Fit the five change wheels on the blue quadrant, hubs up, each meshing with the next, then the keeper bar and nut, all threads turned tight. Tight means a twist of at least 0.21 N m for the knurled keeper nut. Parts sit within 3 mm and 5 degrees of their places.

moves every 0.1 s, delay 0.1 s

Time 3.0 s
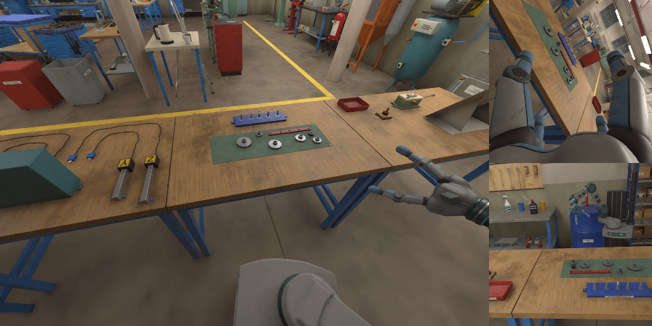C547 R616603334458529586585478549161t500407658i593500658m500593658r407500658e605557243

hold
R500497500
R500490500e500491500
R500482500e500482500
R500477500e500477500
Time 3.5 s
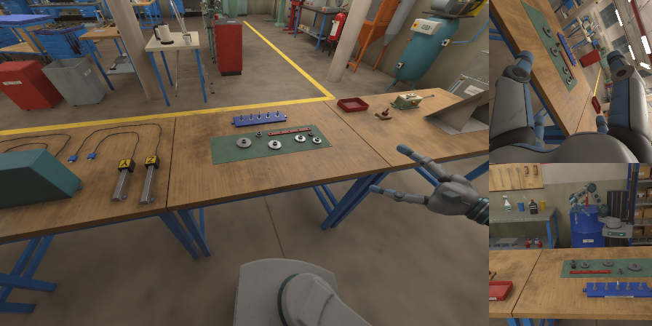C547 R616602334458529586585478549161t500407658i593500658m500593658r407500658e604558243

R500478500e500478500
R500482500e501480500
R500491500e501488500
hold
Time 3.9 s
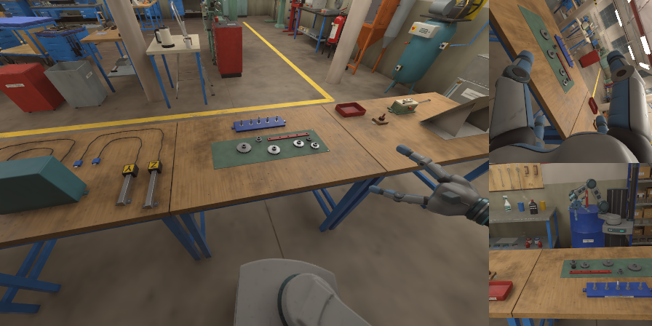C547 R616603334458529586585478549161t500407658i593500658m500593658r407500658e605558243

hold
hold
hold
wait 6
B501500498
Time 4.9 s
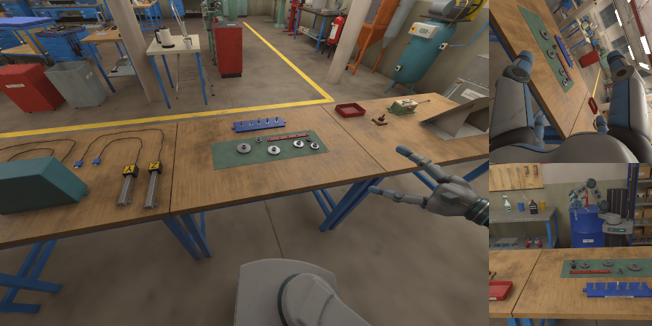C547 R617603334458529586585478548161t500407658i593500658m500593658r407500658e605557243

B508500490
B519500475
B530499459
B540498446
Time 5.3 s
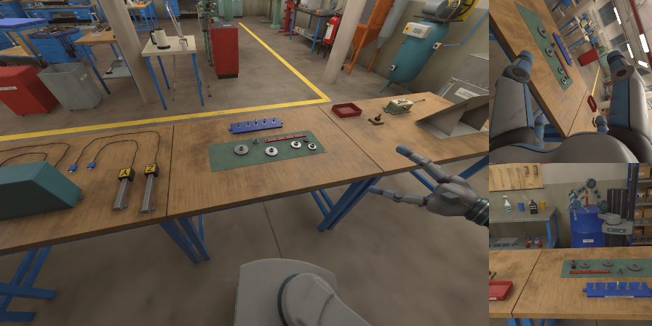C547 R617603334458529586585478548161t500407658i593500658m500593658r407500658e605557243

R501500500 B547497437
B552497432
R501500500 B554497430
B553497431
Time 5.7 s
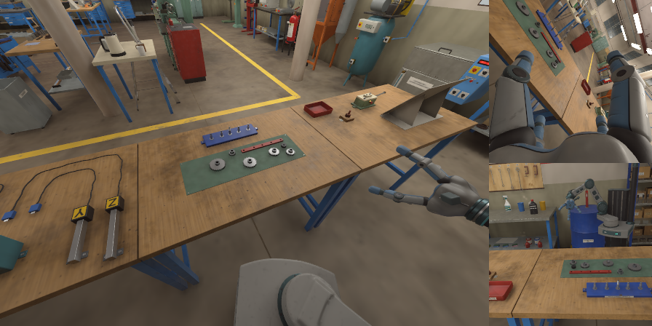C547 R617603334458529586585478548161t500407658i593500658m500593658r407500658e605557243

B550497435
B544497443
B536498455
B525499469
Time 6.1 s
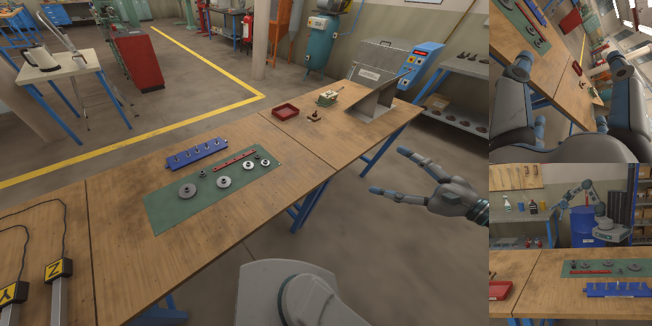C547 R617603333458529586585478549161t500407658i593500658m500593658r407500658e605557242

R499500499 B514499485
R498500500
R499499500
hold
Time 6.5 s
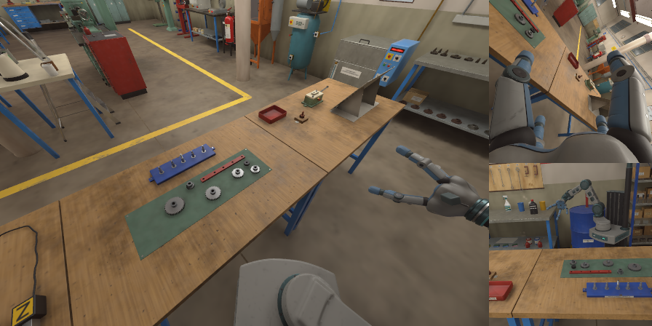C547 R616603334458529586585479549161t500407658i593500658m500593658r407500658e605557243

hold
hold
B500500500
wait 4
B500500502
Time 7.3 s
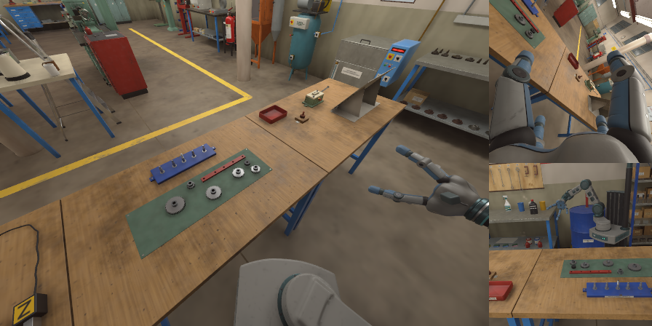C547 R617603334458529586585478548161t500407658i593500658m500593658r407500658e605557243

B502500509
B504500520
B507500533
R499500501 B509500543
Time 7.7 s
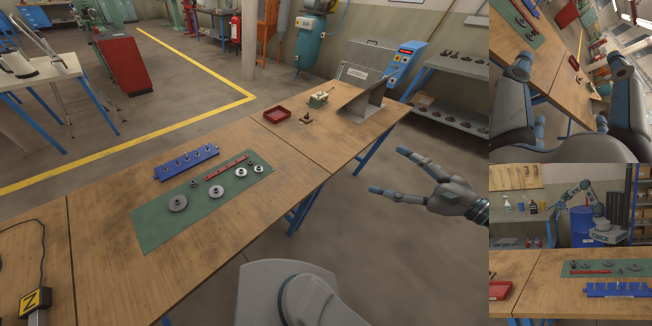C547 R617603334458529586585478548161t500407658i593500658m500593658r407500658e605557242

B511501553
R499500501 B512501561
B514501567
B515501572
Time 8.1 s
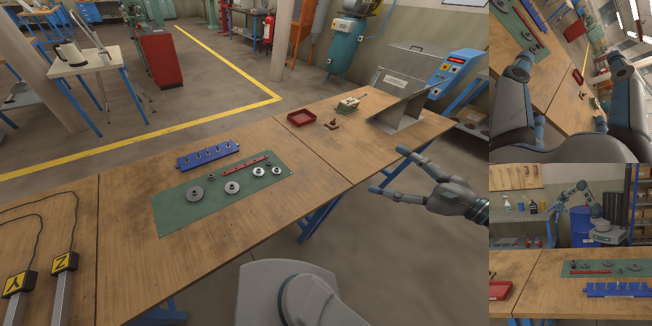C547 R616603334458529586585478549161t500407658i593500658m500593658r407500658e604557241

B516501576
B517501579
B517501580
R499500501 B516501580
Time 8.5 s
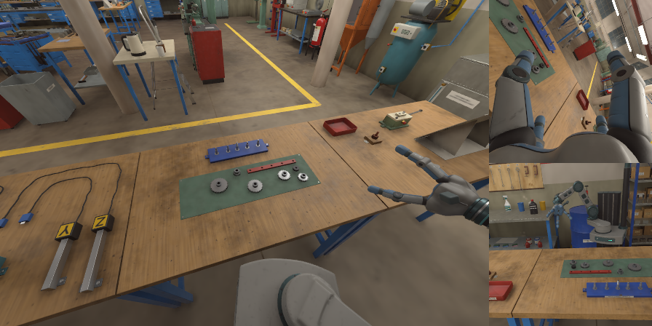C547 R616603334458529586585478549161t500407658i593500658m500593658r407500658e604557240

B516501576
B515501571
B514501565
B512501558
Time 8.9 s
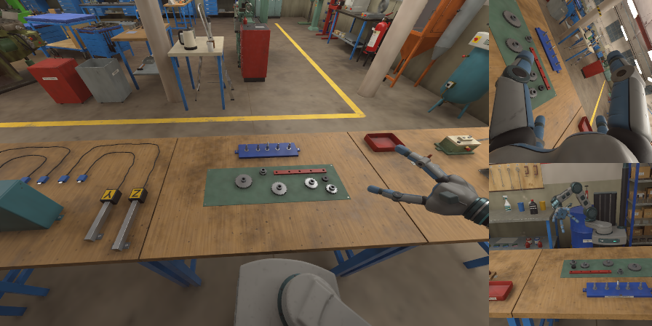C547 R616603334458529586585478549161t500407658i593500658m500593658r407500658e604557241

R501500499 B510501549
B508501539
B507500528
B504500516
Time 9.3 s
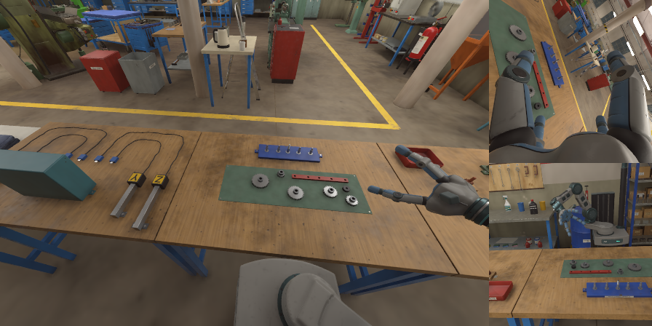C547 R616603334458529586585478549161t500407658i593500658m500593658r407500658e604557242

R501500499
hold
R500499499
hold
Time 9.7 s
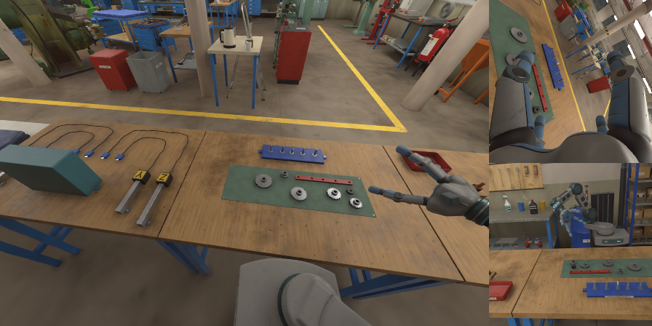C547 R617603334458529586585478548161t500407658i593500658m500593658r407500658e605557243

hold
hold
hold
R499501501t500501500i499500500m500499500r501500500
R498506505498500499500t500512500i488500500m500488500r512500500
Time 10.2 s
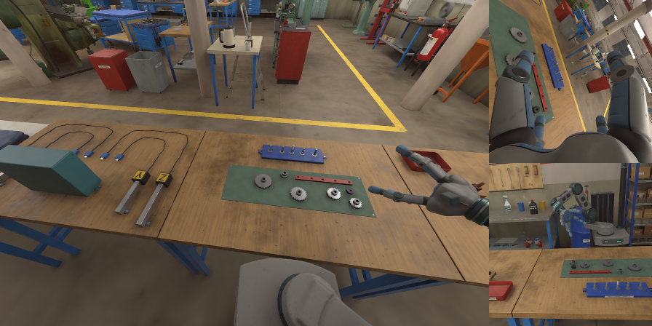C547 R616603334458529586585478548161t500407658i593500658m500593658r407500658e605557243

R495513511494501497500
R491524520490501495500t500511499i489500499m500489499r511500499
R487534527486502493500t500511499i490500499m500490499r510500499
R484544532482503489500t500512500i489500500m500489500r511500500
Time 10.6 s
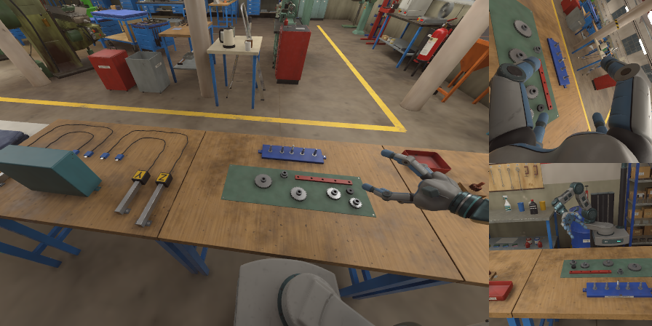C547 R614611340461540583584479550140t500421657i580500658m500580658r420500658e603556246

R480548533480504485500t500513500i488500500m500488500r512500500
R478543530479506482500t500513500i488500500m500488500r512500500
R478533524480507478500t500512500i488500500m500488500r512500500
R480519515483508475500t500512500i488500500m500488500r512500500
